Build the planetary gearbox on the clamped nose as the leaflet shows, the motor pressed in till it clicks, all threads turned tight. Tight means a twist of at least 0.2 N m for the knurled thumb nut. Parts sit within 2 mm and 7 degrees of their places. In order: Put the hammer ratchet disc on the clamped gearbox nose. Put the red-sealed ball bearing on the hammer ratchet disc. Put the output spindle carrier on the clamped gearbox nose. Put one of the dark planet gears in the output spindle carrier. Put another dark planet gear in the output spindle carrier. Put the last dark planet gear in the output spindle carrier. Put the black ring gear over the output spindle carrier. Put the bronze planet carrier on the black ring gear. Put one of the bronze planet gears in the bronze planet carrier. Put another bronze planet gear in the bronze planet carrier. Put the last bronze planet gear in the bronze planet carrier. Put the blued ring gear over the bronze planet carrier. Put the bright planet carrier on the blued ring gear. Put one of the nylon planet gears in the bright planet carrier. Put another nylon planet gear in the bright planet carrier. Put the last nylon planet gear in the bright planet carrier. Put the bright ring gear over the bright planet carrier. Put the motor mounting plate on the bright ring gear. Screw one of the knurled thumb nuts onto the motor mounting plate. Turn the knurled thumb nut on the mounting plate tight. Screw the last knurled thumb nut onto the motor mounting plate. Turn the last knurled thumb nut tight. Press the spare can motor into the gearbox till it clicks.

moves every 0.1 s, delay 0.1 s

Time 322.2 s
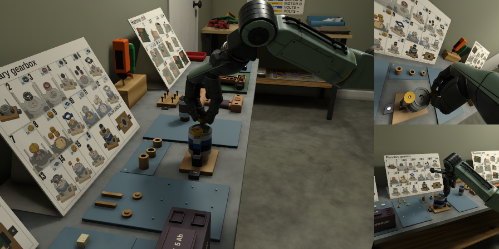C525 R510583441500600500436500577013t517541648i532575649m508571648r487551567e612554438

Rm500501500
Rt501501499i500501500
Rt501501500i500501500m500502500
Rt501498499i500504500m500505499
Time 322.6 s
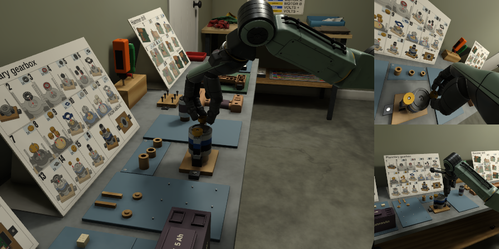C525 R510583442500600500437500577018t517537648i532576649m507572648r487551567e612554438

Rt502494500i500506501m500507501r500498505
R500500500t503494500i499505501r500498506
Rt502496501m501504502r500500508
Rt501499501r500499507
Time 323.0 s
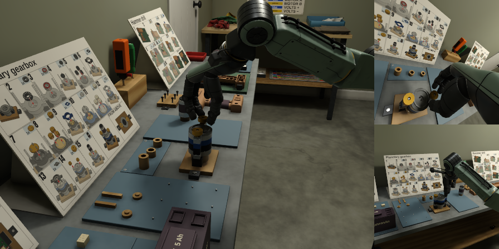C525 R510583442500600500437500577030t519531648i531582650m508579649r487550573e612554438

Ri500499500r500499506
Ri500498500m500501500
hold
hold
R499487504500498500500t500497500i500503500m500503500
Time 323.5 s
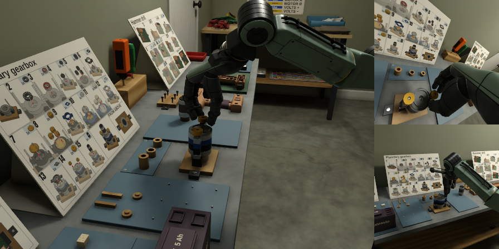C525 R510583442500600500437500577030t520531649i531581650m508581650r487549579e612554438

R498476510500494500500t500494500i500507500m500507500
R496479519500489500500t500491500i500510500m500510500
R494489527500486500500t500492500i500508500
R493496531500484500500m500504500
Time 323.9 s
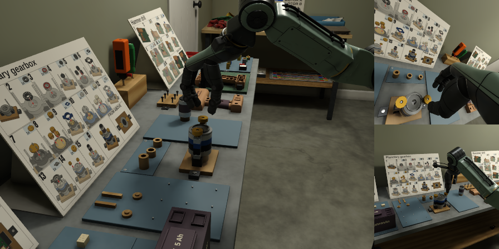C525 R508576448500600500428500569046t519524649i531589650m508589650r487549579e611554440

R493498531500483500500
R493500530500483500500
R493501530500483501500
R493501531500484501500
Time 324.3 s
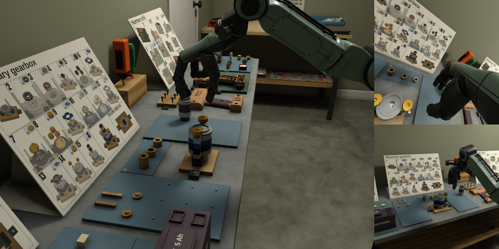C525 R505575461501600500412501548052t519521649i531592650m508591650r487549579e611554445

R493502531500484501500
R493503531500483501500
R493504531501483500500
R493505530501484500500
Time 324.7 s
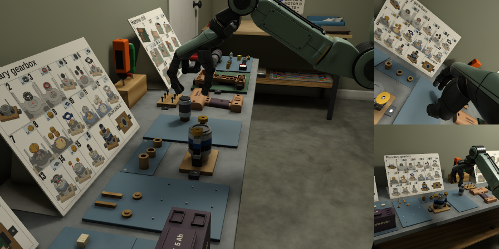C525 R502576475500600500403500524052t519521649i531592650m508591650r487549579e607553450

R493506530500484501500
R493508530500483500500
R493510529500484500500
R495512524500488501500
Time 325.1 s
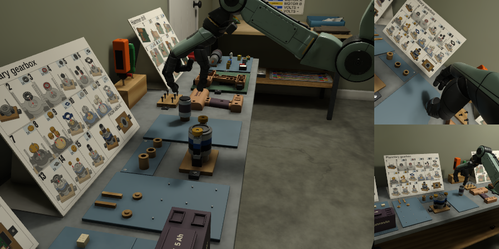C525 R499580488501600500400501498052t519521649i531592650m508592650r487549579e600550458

R497513517500491501500
R499508508
hold
hold
